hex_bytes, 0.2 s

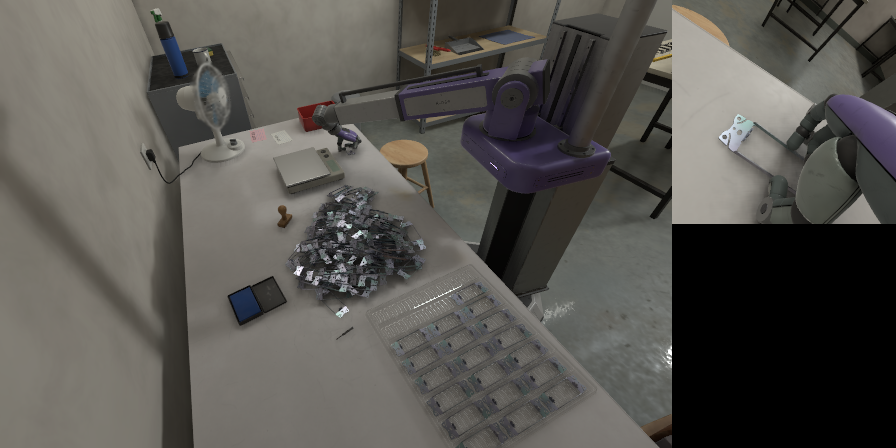R -9 821 1378, -1 100 4, 98 0 20, 12, tips 17 25 104, 17 71 105, 6 33 80, -9 30 73, -17 31 63. Base. Camera 819, -6 68 73, 100 9 0

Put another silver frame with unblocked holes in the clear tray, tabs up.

8047FC7DC800800800FFF80080080080080080080E7F97D38027F57D98028047DE800800800
